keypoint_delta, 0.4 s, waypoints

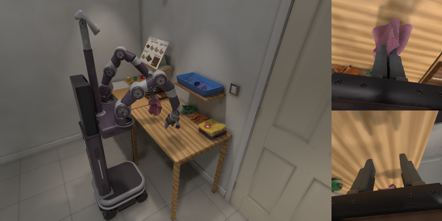R 45 850 1221, -25 89 39, -84 1 -54, 49. L -96 725 1431, 10 99 7, -54 0 84, 8. Base. Camera 951, 1 50 86, 100 -2 0

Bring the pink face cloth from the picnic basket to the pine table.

R501500500499501499499500499 L539530510504500496500500504 B500500500
